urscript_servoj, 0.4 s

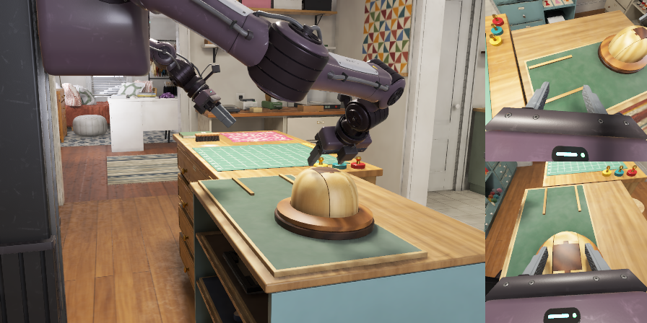R joints 53 26 -61 67 -60 13 -155, 554 32 168, 1 78 -62, 100 0 1, 68. L joints 83 112 -112 121 -21 4 -112, 419 418 218, 65 -30 -69, -42 -91 0, 61. Torso joints 903. Base. Camera 51 -925 382, 29 94 -20, 96 -29 1
servoj([0.9222, 0.4600, -1.0721, 1.1741, -1.0421, 0.2245, -2.6981]) # right
rq_move(97) # right
servoj([1.4531, 1.9574, -1.9462, 2.1174, -0.3752, 0.0761, -1.9614]) # left
rq_move(113) # left
set_torso([0.903])
set_base([0.000, 0.000, 0.0000])

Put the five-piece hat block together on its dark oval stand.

servoj([0.9665, 0.5854, -0.9868, 1.3310, -1.1555, 0.2426, -2.6072]) # right
servoj([1.4528, 1.9569, -1.9476, 2.1170, -0.3735, 0.0759, -1.9620]) # left
set_base([0.000, 0.000, -0.0001])
